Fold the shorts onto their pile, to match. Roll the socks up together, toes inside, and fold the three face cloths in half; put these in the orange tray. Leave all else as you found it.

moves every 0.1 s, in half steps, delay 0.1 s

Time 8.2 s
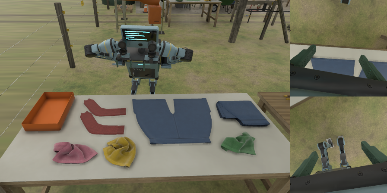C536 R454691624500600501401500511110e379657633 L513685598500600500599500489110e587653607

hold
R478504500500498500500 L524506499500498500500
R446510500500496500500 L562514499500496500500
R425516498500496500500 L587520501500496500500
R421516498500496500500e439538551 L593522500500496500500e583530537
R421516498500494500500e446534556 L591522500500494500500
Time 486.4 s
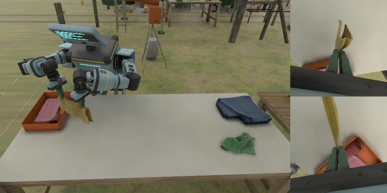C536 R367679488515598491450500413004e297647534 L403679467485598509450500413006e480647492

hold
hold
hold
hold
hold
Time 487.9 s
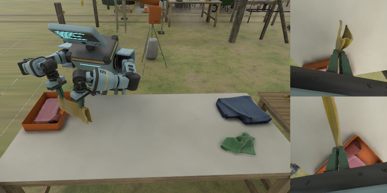C536 R367679488515598491450500413004e297647534 L403679467485598509450500413006e479647492

hold
hold
hold
hold
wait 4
R501502498500498500500 L501502498500498500500
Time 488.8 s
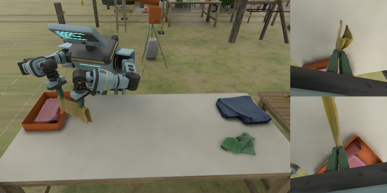C536 R367679488515598491450500413004e297647534 L403679467485598509450500413006e479647492

R512510481496494501500 L516510490496492501500
R524520463495488503500 L532520479494488501500
R530524455495484503500 L539526474495486503500
R529524453492484502500 L539526474493484504500
R527524454490486502500 L537524474492484502500
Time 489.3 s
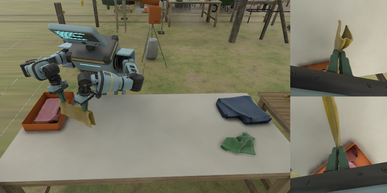C536 R372683480515598489458496409004e302648531 L410683462483598504458496410006e485650493

R528524456493486504500 L535524475492484502500
R528524456493486504500 L537524474493484504500
R529524453492486502500 L539526474493486504500
R529524453492484502500 L537524474492486502500
R525524459493486504500 L533524477492486502500
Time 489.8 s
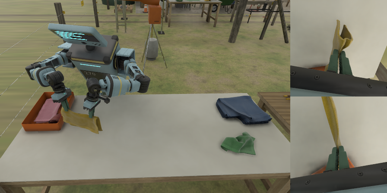C536 R381691466514598484473489405004e316652525 L421691455480598493472488405006e497655497

R515528478489492505500 L520528489490490502500e528508513
R503532497486496503500 L506530500488496503500
R496532507488500501500 L498532509488498503500
R496532509488500501500 L496534509488500503500
R498532507488500503500e479510507 L500532506486500503500
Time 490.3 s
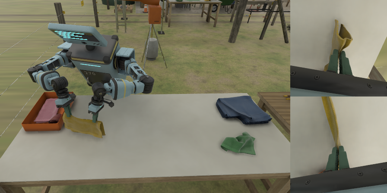C536 R382699465512596474476478405004e315656526 L423699454478596483476478405006e503659500

R500532508489500505500 L500530508488500503500
R503522520490500502500 L503522518490500502500
R506512531494500501500 L505512530492500502500
R507508535496500501500 L509508535494500501500
R509508535496500501500 L509508537496500501500
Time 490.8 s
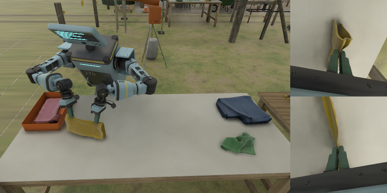C536 R383705470510594468477471407004e311658527 L424705459476594476476470408006e507661503

R509508537497500503500 L509508537496500501500
R509508537497500503500 L509506535494500501500
R509508535496500501500 L509506535e525498516
R509510535496500501500 L509510535496500501500e518496514
R508516533496500501500 L508516533
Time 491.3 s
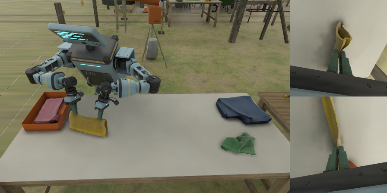C536 R386707481509593464477467409004e309660528 L427707470475593472477466409006e514662508

R508524531 L508522531
R507526529e500506500 L507526529
R507526527 L507528529
R507526529 L507526529
R507526529 L507526527
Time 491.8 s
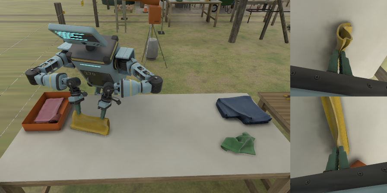C536 R388713488509592463477466409004e308662528 L429713478475593472477466409006e518664510

R507532527502500500500 L507532527500500500500
R507538527504500499500 L507538527502500500500
R507540527504500499500 L507538527504500499500
R507538527504500499500 L507538527506500499500
R506530525506500499500 L506530525506500499500
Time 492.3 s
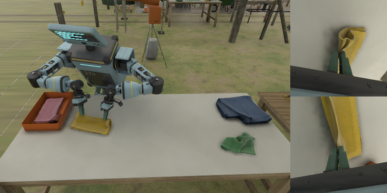C536 R390723496509593465477468408004e308668529 L430723485476593474476468408006e520668513

R506522523508500498500 L506524523506500499500
R505520521510500498500 L505520521508500498500
R505518521510500498500 L505518519510498498500
R503510512 L505510511
R501504504 L501504506502500500500
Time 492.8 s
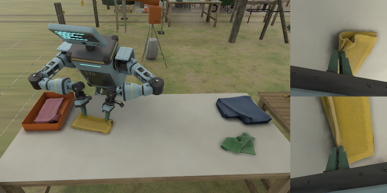C536 R391729502511595472476476406004e309673530 L432729491478595481476475406006e521671514

L500500502
hold
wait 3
R498500499
hold
hold
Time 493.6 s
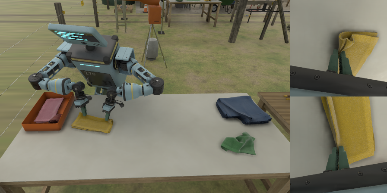C536 R391729502511595472476476406004e308673530 L432729491477596481476475406006e521671515

hold
R500500500500500500513
hold
hold
hold
R500500500500500500518
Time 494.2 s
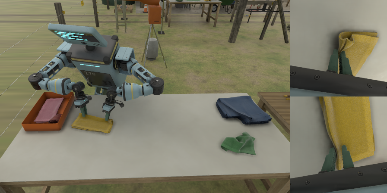C536 R391729502511595472476476406017e308673530 L432729491478596481476475406006e521671515

hold
hold
hold
R497482503506500499500
R493448504514500497500
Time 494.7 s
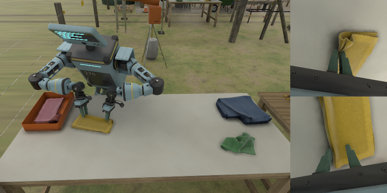C536 R391728502512596474476477406035e308672530 L432729491478596481476475406006e521671515

R489426505517500496500e487456499
R487420505520500497500
R471434499518496499496
R443458486512490505500
R422474479508488508496
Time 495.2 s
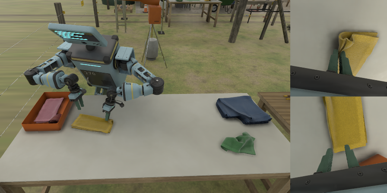C536 R383710501513599489479492403031e302662531 L432729491477596481476475406006e521670515

R417478476507488511500
R415478476507488511497
R416478478507486511500
R417478476507486513496
R417478476507488513500e475474517
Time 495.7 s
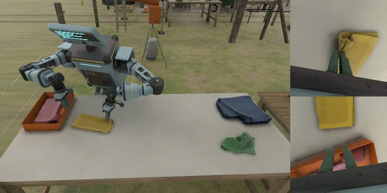C536 R360704495504600497492498400020e292657537 L432729491478596481476475406006e521670515

R418488478505490511495e471480522
R417508482502492510500
R419522483501494510495
R420526485501494510500
R419526483501494510497
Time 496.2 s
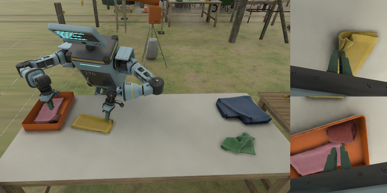C536 R339705490496600500499500400010e286656542 L432729491478596481476475406006e521670515

R417526484499496511500
R418526486498496509495
R420524485500494508500e477500524
R437520489500496508500
R471508493499498504500
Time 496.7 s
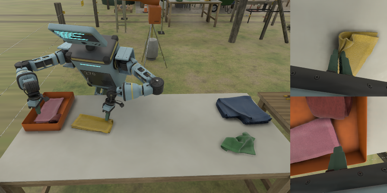C536 R317712486487599500505500400000e279658549 L432729491478596481476475406006e521670515

hold
hold
R500500502
R517498504500502498510
R546492511496506493508
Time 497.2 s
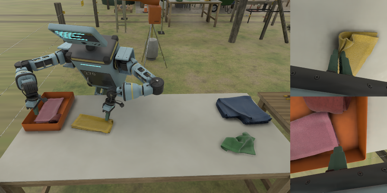C536 R317713486487599499504500400000e279658549 L432729491478596481476475406006e521670515

R570486515495508489514
R575486518495508489500
R575488518495508489508
R575488518495508487500e513496486
R575486518497508486506
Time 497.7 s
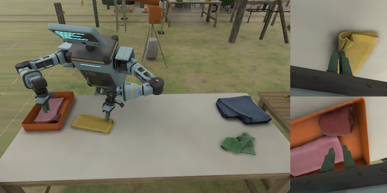C536 R335709490496600495497495400021e281658547 L432729491478596481476475406006e521670515

R575486518497508486500
R574488516495508489507
R572486517495508489500
R575494518495508489500
R575508518494510491500
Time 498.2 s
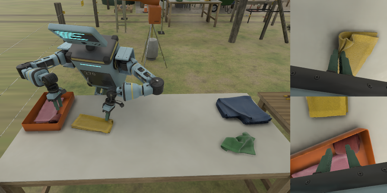C536 R357706495507599490488491401034e287659541 L432729491478596481476475406006e521670515

R575516518492510492500e528512479
R573518519490510492500e531510478
R575520520490510494500e537512474
R575520520492508494500
R568524516495506495500
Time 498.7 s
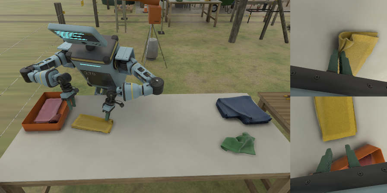C536 R378711501512597481478484404034e297663534 L432729491478596481476475406006e521670515

R555536515
R549544514
R549544514
R538534511
R516516506
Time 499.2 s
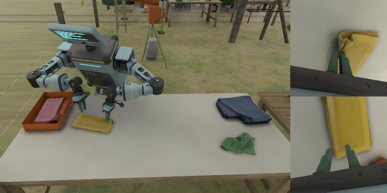C536 R391720504512597480476483404034e307668530 L432729491478596481476475406006e521670515

R502504501
hold
hold
R500516498
R500532498
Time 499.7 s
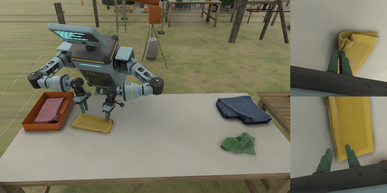C536 R392723505513597480476483404034e309671529 L432729491478596481476475406006e521670515

R497540497
R499538496
R500538498
R500534498e499514504
R500522498e499506502
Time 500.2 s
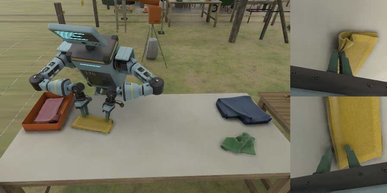C536 R392732504513597480476483404034e309675530 L432729491478596481476475406006e521670515

Re498500500
hold
hold
R500508498498500500493
R499506496498500500487
R498506492
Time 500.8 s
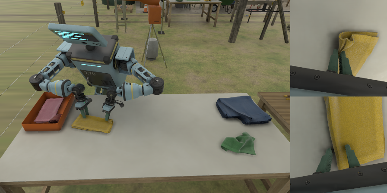C536 R392733504513597480476483404028e309676531 L432729492478596481476475406006e521670515

R499504494500500500491
hold
R500504498500500500496
R499504496
hold
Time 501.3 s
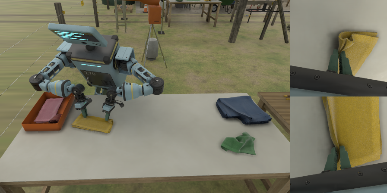C536 R391733503513597479476482404009e309676531 L432729492478596481476475406006e521670515

hold
R499504496
hold
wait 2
R497494497 L500496498502500500500
R497482495498500500500 L499490496504500499500
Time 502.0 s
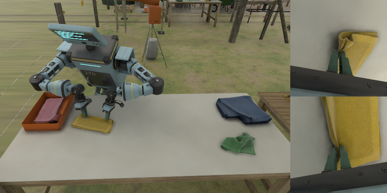C536 R391733503513597479476483404009e309676531 L432729492478596481476475406006e521670515

R499474494496500501500 L499488494
R499472494496502501495 L499488496504500499500
R499472494 L499490496
R498472492498500500500 L499488494504498499500
R497468486500498500500 L497476488506498499500
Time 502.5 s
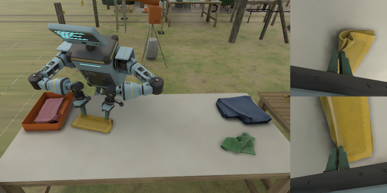C536 R391727501512597477476480405004e308672530 L432726490478596483476478406006e520669514

R495462479504500499500 L495464479506500499500e490478486
R494458475506500499500 L494458475506500499500
R494458475506500499500 L494458475508500498500
R494458475506500499500 L494460475508500498500
R494458475506500499500 L494460475506500499500
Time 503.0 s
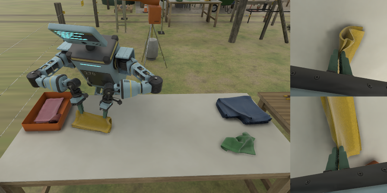C536 R389717495513597480476483404004e308667529 L430717485479597488476483404006e517665510

R494456475508500498500 L494458475508498498500
R494456475512500497500e507472494 L493456473512500497500
R494456475512500497500e509472494 L493456473514500497500
R493454473512500497500e513474493 L494454475514500497500
R494454475512500497500 L494454477512500497500
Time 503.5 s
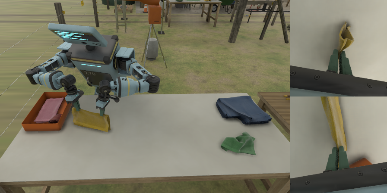C536 R387704488515598489476493403004e310659527 L428704477482598498475494403006e510659504

R492454477512502497500 L492456475512500497500
R482458492508510498500 L478458479508508498500
R471460507502518500500 L463460485502516500500
R465462517500520500500 L454460489500520498500e455476476
R468460519502520500500 L454460491500520500500
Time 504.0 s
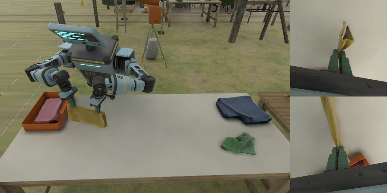C536 R383692485516598494467499405004e308653528 L422692472484598506468500405006e499654498

R467460517502520500500 L456462489500520500500
R469462514500520500500 L456462489500522500500
R467462515500522500500 L456462489500522500500
R469464516502520500500 L458462488500520500500
R482478511502512500500 L474478494500512500500
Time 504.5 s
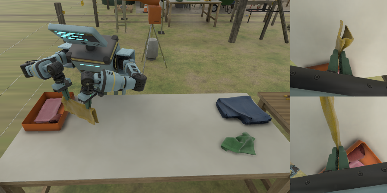C536 R374682489515598491451500413004e302649531 L411682469485598509451500413006e488650494

L493492498
hold
L502500500
R498500500 L500502500500502500500
hold
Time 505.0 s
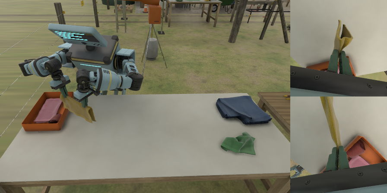C536 R372679490515599491447501415004e300648532 L408679468485598509447500415006e484648493

L500500500
hold
hold
hold
hold
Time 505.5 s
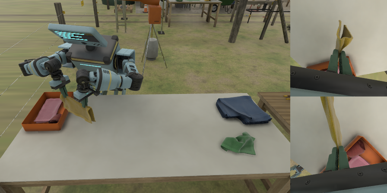C536 R372679491515598491447501415004e300648533 L408679468485598509447500415006e484648493

hold
hold
hold
hold
hold
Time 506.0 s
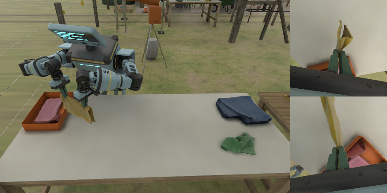C536 R372679491515598491447501415004e300648533 L408679468485598509447500415006e484648493

hold
hold
hold
hold
hold
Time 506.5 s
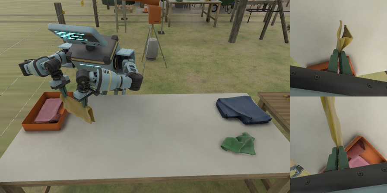C536 R372679491515598491447501415004e300648533 L408679468485598509447500415006e484648493

hold
hold
hold
hold
hold
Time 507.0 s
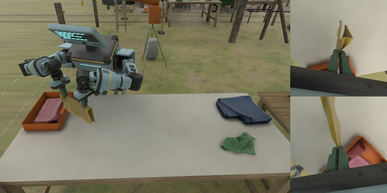C536 R372679491515598491447501415004e300648533 L408679468485598509447500415006e484648493

hold
hold
hold
hold
B500499496
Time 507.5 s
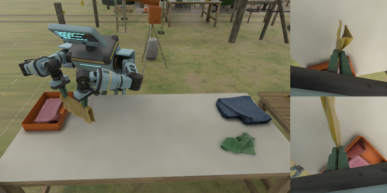C536 R372679491515598491447501415004e300648533 L408679468485598509447500415006e484648493

B500498487
B501496473
B501494458
R498500499 B501492447
B501490438
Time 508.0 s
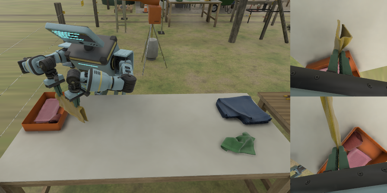C536 R359679495514599490439500421004e293648541 L392679469486598511439500421006e473648487

B501489432
B501489428
B501489428
B501489431
B501490438
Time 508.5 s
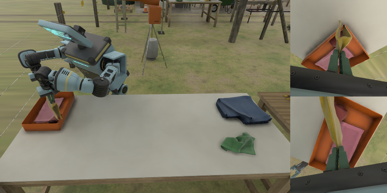C536 R325679512511598487420501439004e274648574 L351679479490598514420500440006e435648475

R500500500498502501500 B501492447
Re498492504 B501494458
B500496471
B500498485
hold
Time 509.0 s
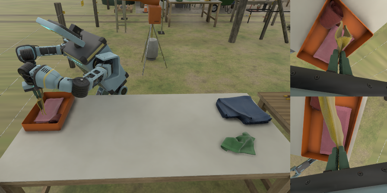C536 R307679528508598484411500454004e267647600 L327679491492599515411500454006e406648473

hold
hold
hold
hold
hold
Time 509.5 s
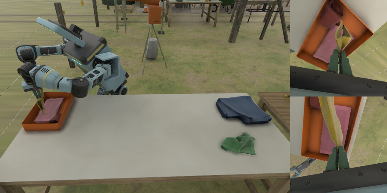C536 R308679528508598484411500454004e267647601 L327679491492598516411500454006e405648473

hold
hold
hold
hold
hold
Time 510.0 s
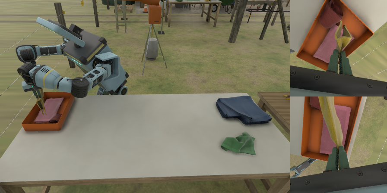C536 R308679528508598484411500454004e267647601 L327679491492598516411500454006e405648473

hold
hold
hold
R484504510499508501500 L472504506499508501500
R467506518500516503500 L445506512499516504500
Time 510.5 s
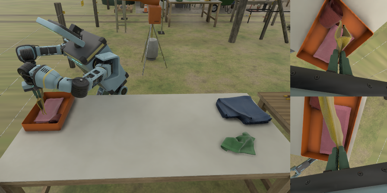C536 R307679528508598484411500454004e267647601 L327679490492598516411500454006e405648473

R457508522500520503500 L432508517499520504500
R460508522499520504500 L433508515499520504500
R463508522499520504500 L436508515499520504500
R463508522500520503500 L436506512499520504500
R462508521500520503500 L435508514497520503500
